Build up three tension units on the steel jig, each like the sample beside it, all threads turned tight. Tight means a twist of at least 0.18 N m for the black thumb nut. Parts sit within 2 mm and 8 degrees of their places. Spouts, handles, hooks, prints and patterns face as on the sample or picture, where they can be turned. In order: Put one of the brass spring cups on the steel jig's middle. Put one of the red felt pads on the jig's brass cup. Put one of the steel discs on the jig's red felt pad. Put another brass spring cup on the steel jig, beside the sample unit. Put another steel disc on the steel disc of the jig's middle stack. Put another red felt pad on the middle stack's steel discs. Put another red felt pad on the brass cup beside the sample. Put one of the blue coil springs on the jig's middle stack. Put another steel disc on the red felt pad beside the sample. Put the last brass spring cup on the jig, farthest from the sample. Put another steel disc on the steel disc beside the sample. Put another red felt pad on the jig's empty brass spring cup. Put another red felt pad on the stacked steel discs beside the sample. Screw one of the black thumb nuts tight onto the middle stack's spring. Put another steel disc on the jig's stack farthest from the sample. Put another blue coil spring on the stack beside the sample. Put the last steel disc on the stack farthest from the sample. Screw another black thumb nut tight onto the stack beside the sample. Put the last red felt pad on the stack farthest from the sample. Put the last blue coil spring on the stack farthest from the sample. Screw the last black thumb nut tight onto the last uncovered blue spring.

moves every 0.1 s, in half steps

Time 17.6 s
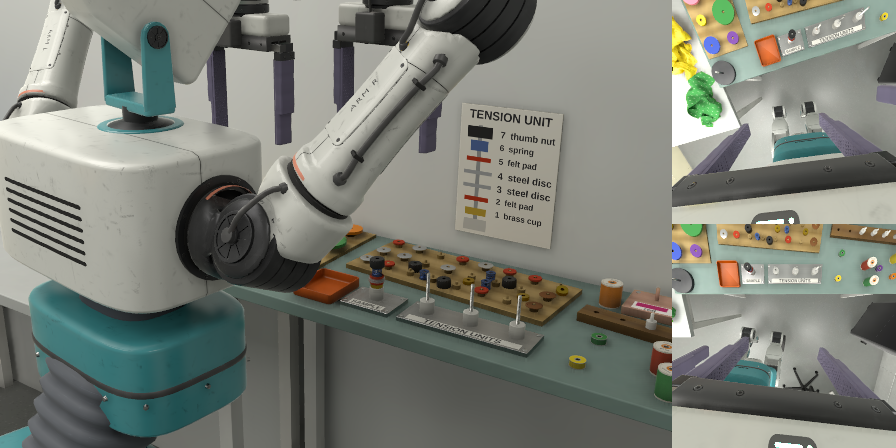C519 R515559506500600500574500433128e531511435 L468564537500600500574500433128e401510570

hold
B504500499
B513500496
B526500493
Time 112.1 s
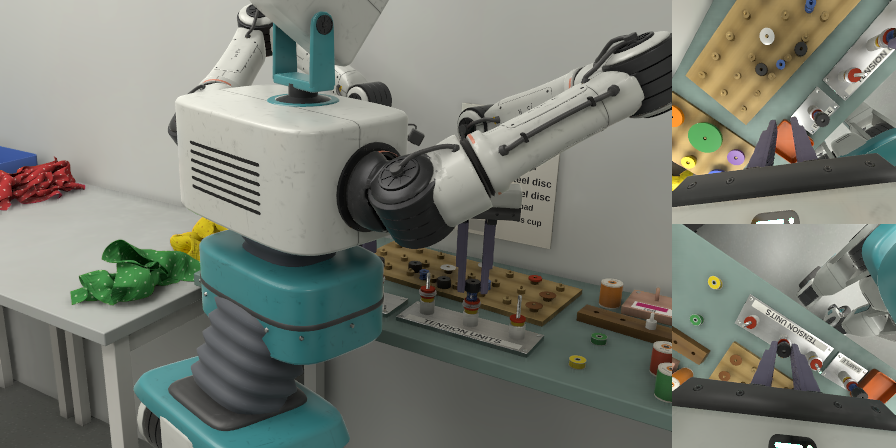C519 R555629543500600500404500528025e590533484 L513627586500600500523500403026e464535636

R498500500500618500500e483472504
R498500500500618500500
R498500500500618500500
R498500500500618500500e478466507
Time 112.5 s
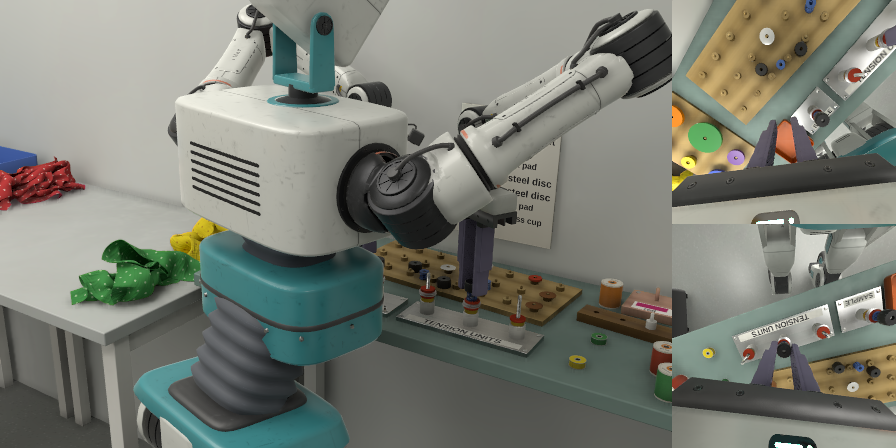C519 R555629543500600500462500592025e586527485 L513627586500600500523500403026e463535636

R498500500500618500500
R498500500500618500500
R498500500500618500500e467464511
R498500501500610500510
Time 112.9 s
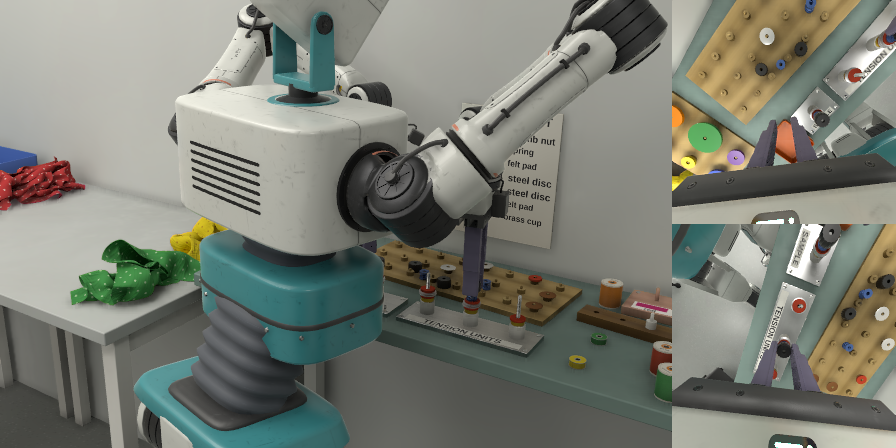C519 R555629543500600500548500588025e580519487 L513627586500600500523500403026e464535636

R498500501500568500500
R498500501502524500500
hold
hold
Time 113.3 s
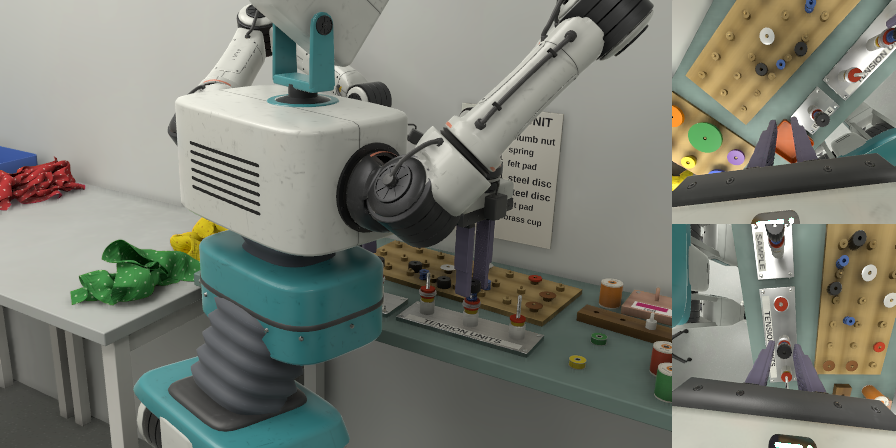C519 R554629544500600501572500569035e577516488 L513627586500600500523500403026e463535636

hold
R502500500
hold
R502500500
R502500500
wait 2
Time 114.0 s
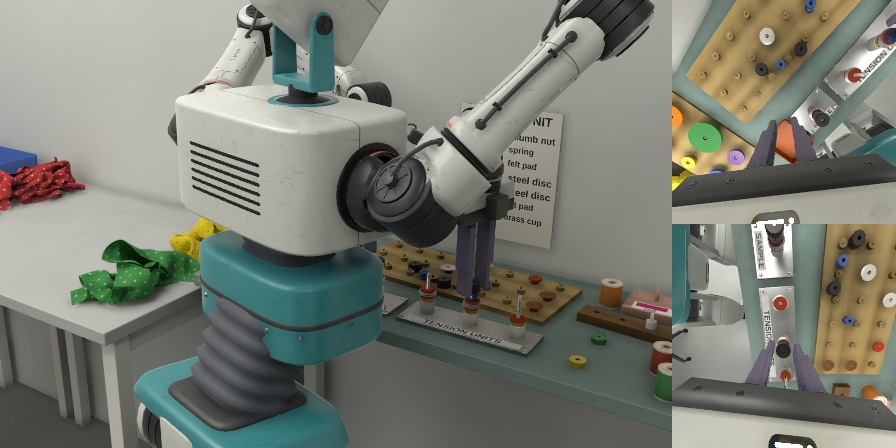C519 R555629544500600501572500569035e578517488 L513627586500600500523500403026e463535636

R500500500500452500500
R500500500500402500500
R500500500500386500500
R500500500500384500500
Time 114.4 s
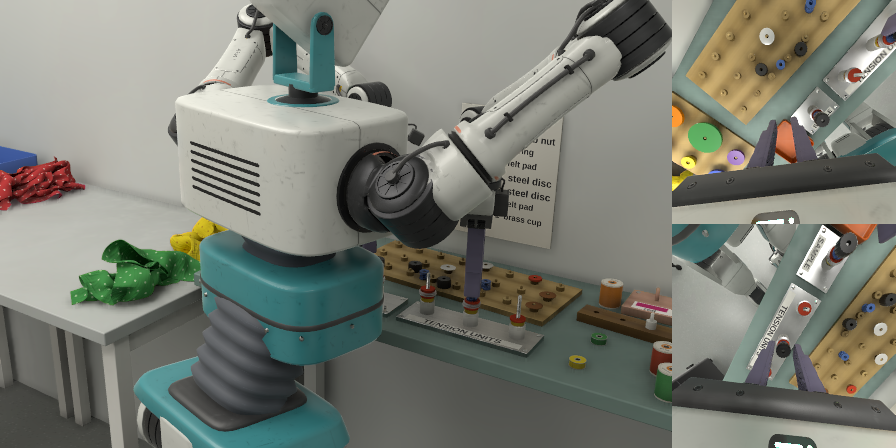C519 R555629544499600500512500599035e583522486 L513627586500600500523500403026e463535636

R500500500500384498500e522528495
R500500500500386498500
R500500500500386500500
R500500500500384500500e517526496
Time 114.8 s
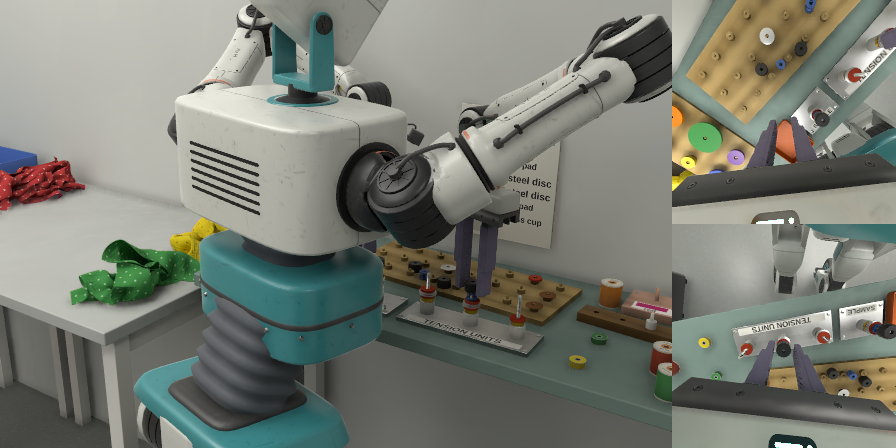C519 R555629544500600500431500573035e588529485 L513627586500600500523500403026e463535636

R500500500500384500500
R500500500500384500500
R500502500500384500500e514524495
R500502500500386500500
